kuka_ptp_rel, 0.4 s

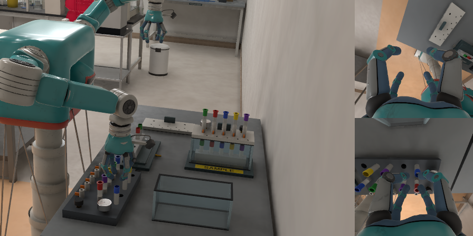R joints 66 94 -77 127 -90 71 8, 340 -387 937, 0 0 -100, -76 -65 0, 28, tips 0 -21 123, 21 0 123, 0 21 123, -21 0 123. L joints 68 106 -40 115 -62 106 12, 316 440 1168, -1 0 -100, 92 -39 -1, 71, tips 0 42 123, 42 0 123, 0 -42 123, -42 0 123. Torso joints 461. Base. Camera 551 -1518 1555, -5 93 -36, 99 8 8

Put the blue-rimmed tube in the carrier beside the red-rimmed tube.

R: PTP_REL {A1 -1.19, A2 0.65, A3 -0.49, A4 -1.02, A5 -0.49, A6 -1.28, A7 -1.80}
R: GRIP(28.0)
L: PTP_REL {A1 0.02, A2 0.04, A3 0.02, A4 0.06, A5 0.04, A6 -0.01, A7 0.04}
L: GRIP(70.9)
